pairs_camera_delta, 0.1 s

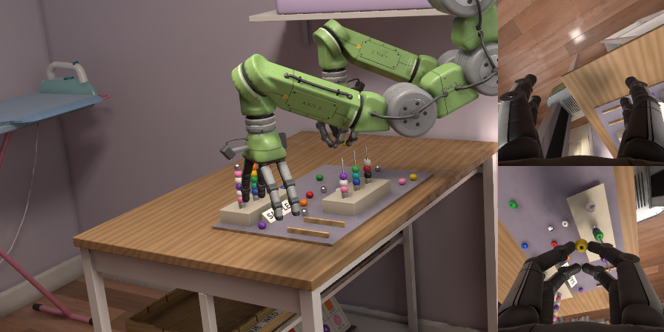R 220 -60 2043, 9 96 28, 59 17 -79, 15, tips 19 -14 146, 18 17 146, -18 8 144, -18 -8 144. L 41 73 1661, 11 96 27, -43 -20 88, 126, tips 18 74 147, 18 -74 147, -18 -74 147, -18 74 147. Base. Camera 676, -11 -96 -27

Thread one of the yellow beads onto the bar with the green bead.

R: position x=+17 y=+2 z=-29 rotation rx=-0.8 ry=-1.8 rz=-1.5 grip=-15 thumb thumb_x=+0 thumb_y=+5 thumb_z=-2 index index_x=+0 index_y=-7 index_z=-2 middle middle_x=+0 middle_y=+0 middle_z=+0 ring ring_x=+0 ring_y=+0 ring_z=+0 | L: position x=+0 y=+0 z=+0 rotation rx=+0.1 ry=+0.0 rz=+0.1 | base forward=+0 left=+0 turn_left=+0.0
